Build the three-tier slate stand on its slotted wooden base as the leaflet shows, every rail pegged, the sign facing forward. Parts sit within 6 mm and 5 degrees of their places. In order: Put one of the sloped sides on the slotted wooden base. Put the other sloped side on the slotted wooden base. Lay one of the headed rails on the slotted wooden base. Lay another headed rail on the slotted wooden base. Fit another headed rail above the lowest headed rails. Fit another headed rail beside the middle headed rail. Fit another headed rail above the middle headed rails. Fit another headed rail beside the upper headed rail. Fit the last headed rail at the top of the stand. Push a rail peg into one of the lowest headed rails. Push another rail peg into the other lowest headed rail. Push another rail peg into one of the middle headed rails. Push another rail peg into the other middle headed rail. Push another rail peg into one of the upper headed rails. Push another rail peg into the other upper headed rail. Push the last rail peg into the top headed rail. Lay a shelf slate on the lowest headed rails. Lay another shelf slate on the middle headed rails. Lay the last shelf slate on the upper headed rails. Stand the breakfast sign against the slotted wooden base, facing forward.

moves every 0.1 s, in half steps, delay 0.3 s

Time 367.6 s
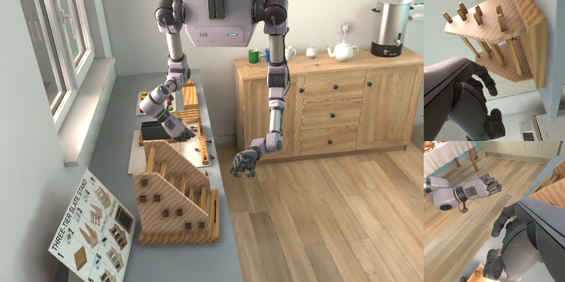C530 R465718644550571549547525416011t516528608i522565609m505543575r489540566l473537560e452673717 L520742590507519402595530512011t515472608i522435610m505457574r489460566l473462559e566675684

B516518523
B507508510
R497500503
hold
hold
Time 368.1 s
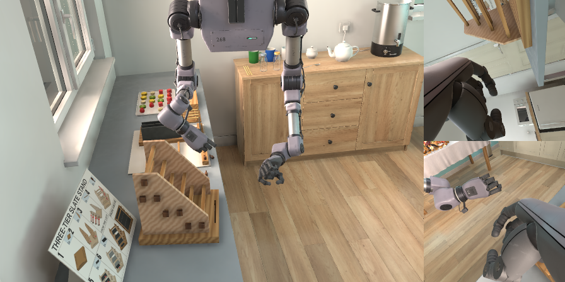C530 R487718619542571556560525424011t516528608i522565609m505543575r489540566l473537560e462673690 L550742575522519404592530526011t515472608i522435610m505457574r489460566l473462559e580675675

hold
hold
hold
R506508513493490502500 L498500478
R510518525486480503500 L496500454
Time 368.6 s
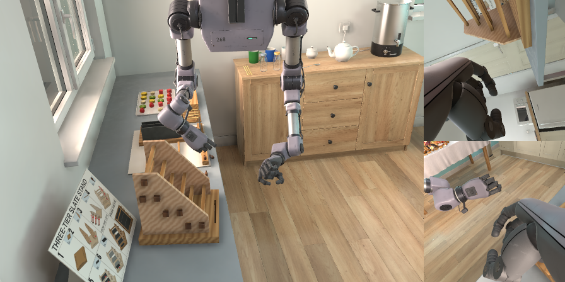C530 R486718619542571556560525424011t516528608i522565609m505543575r489540566l473537560e463673689 L549742575522519404592530526011t515472608i522435610m505457574r489460566l473462559e580675675

R511528528481474504500 L495498430
R506538528480470503500 L495500419
R498548527480468503500 L494500427
R491554522479470505500 L496500449
R486560520479470505500 L496500477
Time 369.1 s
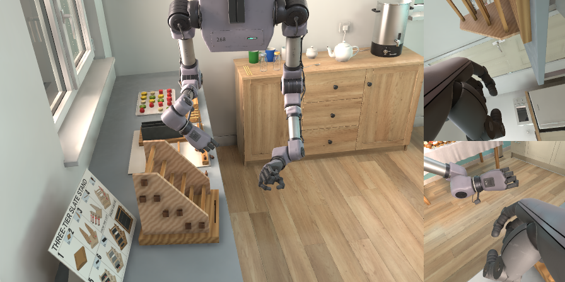C530 R487723624532578554570519431011t516528608i522565609m505543575r489540566l473537560e468672691 L548742564522518404592530526011t515472608i522435610m505457574r489460566l473462559e580677668

R482562519477470504500 L498500493
R479564516477470504500
R478568517479470505500
R481568516479470505500
R480566518479470505500
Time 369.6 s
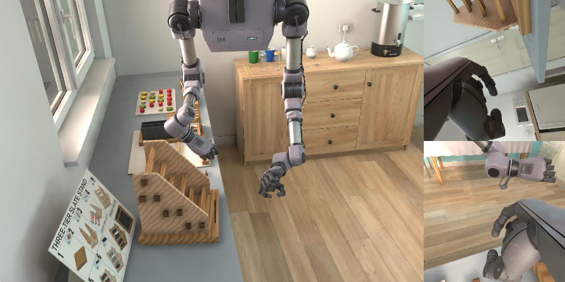C530 R484738629516589544586509451011t516528608i522565609m505543575r489540566l473537560e470672692 L547742555522519404592530526011t515472608i522435610m505457574r489460566l473462559e579678659

R483556517481474505500
R488544515483478504500
R495524509491486501500
R499508504
hold
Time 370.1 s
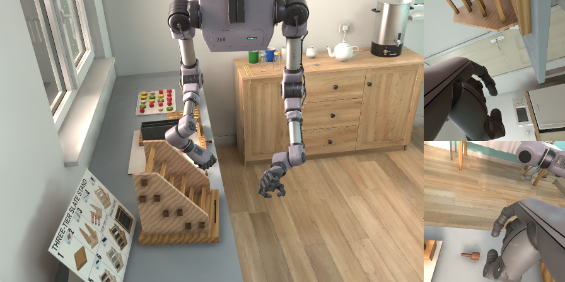C530 R478755633502595530596506473011t516528608i522565609m505543575r489540566l473537560e469672691 L547742555522519404592530526011t515472608i522435610m505457574r489460566l473462559e579678659

hold
hold
hold
R502522507497502501500
R502546511497506501500
R503558514
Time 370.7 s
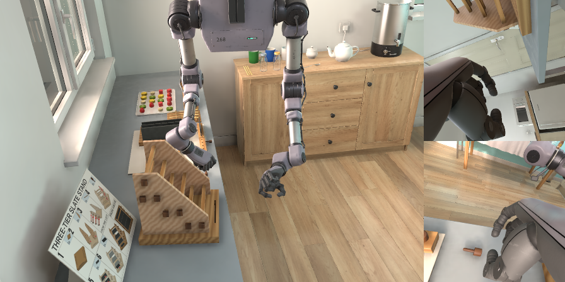C530 R478758634501596527597505477011t516528608i522565609m505543575r489540566l473537560e469672691 L547742555522519404592530526011t515472608i522435610m505457574r489460566l473462559e579678659

R502554511
R503542510
R503528510
hold
R500502500
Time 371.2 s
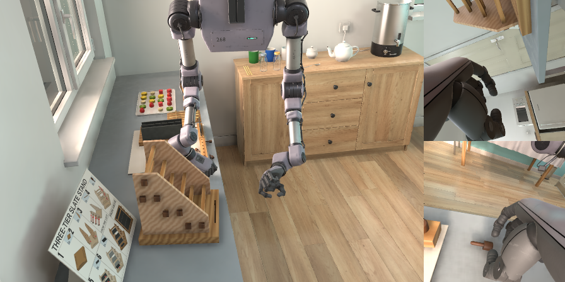C530 R478769637501596526597505475011t516528608i522565609m505543575r489540566l473537560e468673689 L547742555522519404592530526011t515472608i522435610m505457574r489460566l473462559e579678659

hold
hold
R500504500t500501500i500498500
R502506501t500505500i500495500
R502506501
R500502500i500495500
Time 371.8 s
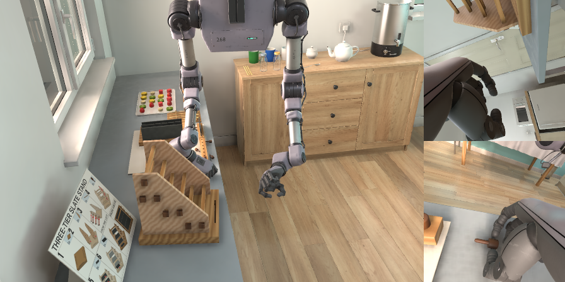C530 R479772638501597526597506475011t516528608i522565609m505543575r489540566l473537560e468674688 L547742555522519404592530526011t515472608i522435610m505457574r489460566l473462559e579678659

Ri500495500
Rt500497500i500500501
Rt500500499i500499499m500500499r500500499l500500499
Rt501503498i500497498m500500497r500500497l500500497
Rt500506498i499495497
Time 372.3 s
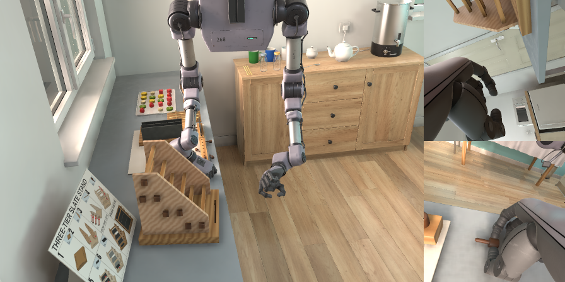C530 R479773638501597526597506475004t516533608i522559610m505543575r489540566l473537560e469674687 L547742555522519404592530526011t515472608i522435610m505457574r489460566l473462559e579678659

Rm500500497r500500497
Rt500503500i500496499m500500497r500500497l500500498
Rt501501500i500498500m500500497r500500497l500500498
Rm500500497r500500497l500500498
Rr500501498l500501499
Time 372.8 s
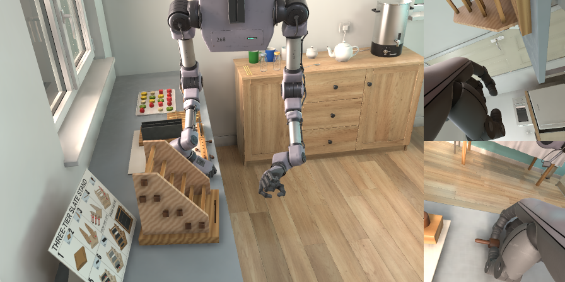C530 R479773638501597526597506475003t515533607i522557609m505543572r489540563l473537557e468674687 L547742555522519404592530526011t515472608i522435610m505457574r489460566l473462559e579678659

R500492500
R500482500
R502476501
R502476501
R500472500
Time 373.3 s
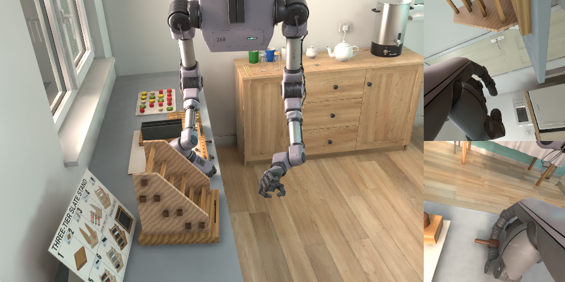C530 R479772638501597526597506475004t516532608i522557610m505543568r488541559l473538555e469674687 L547742555522519404592530526011t515472608i522435610m505457574r489460566l473462559e579678659

R498470499
R498466499
R499464502
R500476500
hold
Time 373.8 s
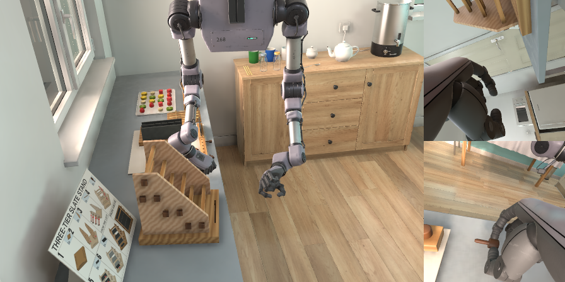C530 R479765637501597526597506475004t516532608i522557610m505543568r488541559l473538555e469672692 L547742555522519404592530526011t515472608i522435610m505457574r489460566l473462559e579678659

hold
hold
R500480511
R498460521
R497448529
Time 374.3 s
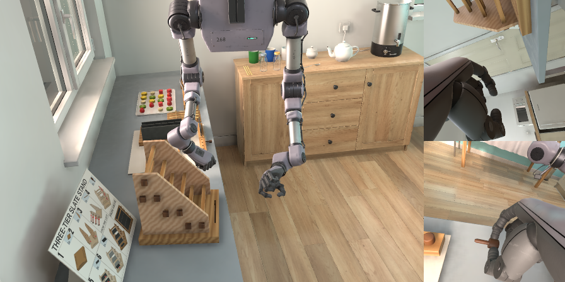C530 R479760638501597526597506475004t516532608i522557610m505543568r488541559l473538555e469671694 L548742555522519404592530526011t515472608i522435610m505457574r489460566l473462559e579678659

R496444528
R497442529t500503499i500497498r500500501
R497442529m500501499r500501500l500501499
R498448527t501504499i500496498m500501498r500501499l500501498
R498458521m500501497r500501498
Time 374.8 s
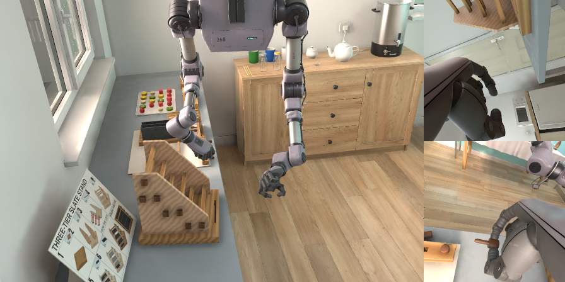C530 R478748643501597526597506475004t516532608i522557610m505543568r488541559l473538555e470667703 L548742555522519404592530526011t515472608i522435610m505457574r489460566l473462559e579678659

R499474513t501505498m500500497r500501498l500501498
Rt500503499i500497499
Rt500502499i500498499m500500501r500499500l500500501
Rm500500502r500499502
R501500498503502499500m500500503l500499502 L499498504500502500500
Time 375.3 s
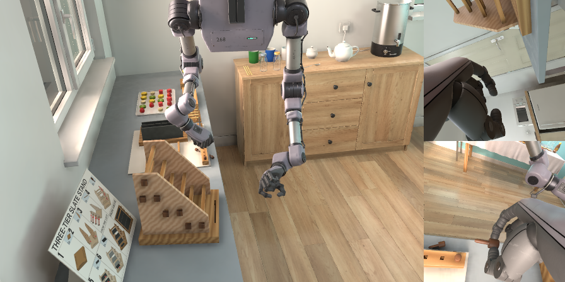C530 R478738649501597526597506475003t516532608i522557609m505545565r488542558l472539553e469661711 L547742555522519404592530526011t515472608i522435610m505457574r489460566l473462559e579678659

R510500497506512496500 L494494517494510500500
R519500496512522492500 L485488533488520498500
R527500497515528489500 L479482543484528496500
R527498495518530487500 L476478546484530498500
R528494494520532488500 L476476546484532498500
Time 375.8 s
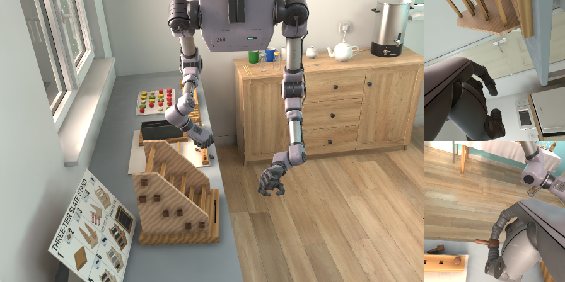C530 R479738648505596529595505469004t515532608i522557609m505544567r488542559l473539554e469661711 L546741557517516403593530521011t515472608i522435610m505457574r489460566l473462559e579678660

R528492494520532488500 L476476546482532497500
R529490492520532486500 L478478547482532497500
R526490493520530486500 L478478547482532497500
R524488492520528486500 L476478546482532497500
R524486492520528486500 L475478544482532497500
